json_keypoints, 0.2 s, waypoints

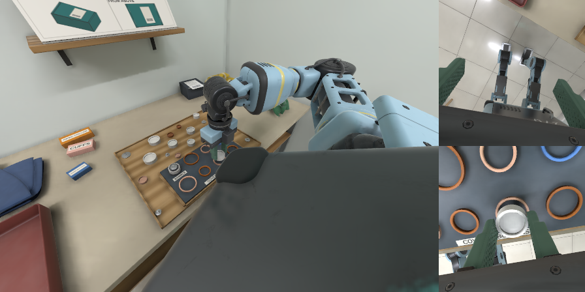R 350 -361 63, 0 1 -100, -24 -97 -1, 37. L 344 122 320, 0 0 -100, 0 -100 0, 110. Base. Head -60 45. Camera 179 -70 436, 36 -61 -71, -86 -51 0
{"right": {"points": [349.8, -362.2, 183.0, 356.9, -333.4, 63.3, 343.1, -389.1, 62.8]}, "left": {"points": [344.4, 122.4, 440.1, 344.5, 57.4, 320.1, 344.4, 187.4, 320.1]}, "base": [0.0, 0.0, 0.000], "head": [-1.039, 0.790]}

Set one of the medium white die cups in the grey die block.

{"right": {"points": [349.8, -362.2, 176.5, 356.5, -335.3, 56.8, 343.6, -387.2, 56.3]}, "left": {"points": [344.5, 122.5, 440.0, 344.7, 57.4, 320.1, 344.6, 187.4, 320.0]}, "head": [-1.039, 0.788]}
